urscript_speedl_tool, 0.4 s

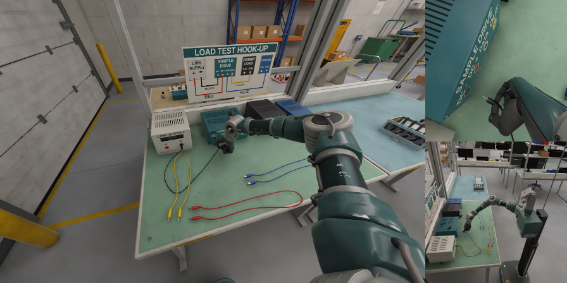R 27 562 564, -73 66 16, 68 71 16, 0, tips 19 36 106, 19 57 108, 7 45 63, -10 43 56, -22 42 50. Base. Head -16 42. Camera 606, 0 67 74, 100 0 0

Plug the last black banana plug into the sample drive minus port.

speedl(in_tool([0.024, -0.001, 0.009, 0.00, 0.00, 0.00]), a=5)
rq_move(255)
set_thumb([0.000, 0.000, 0.000])
set_index([0.000, 0.000, 0.000])
set_middle([0.000, 0.000, 0.000])
set_ring([0.000, 0.000, 0.000])
set_little([0.000, 0.000, 0.000])
set_base([0.000, 0.000, 0.000])
set_head([0.00, 0.00])
